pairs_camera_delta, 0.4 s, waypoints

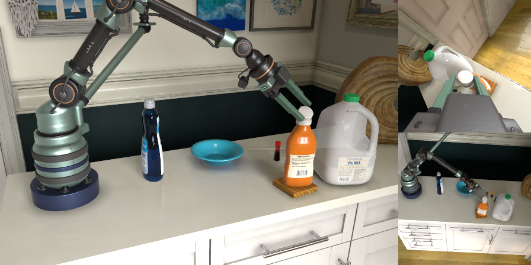R 271 -60 958, 72 64 28, -47 74 -48, 42. Camera 522, 0 -93 -36

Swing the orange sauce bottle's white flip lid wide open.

position x=-1 y=+1 z=+1 rotation rx=+5.7 ry=+4.9 rz=+2.1 grip=-10
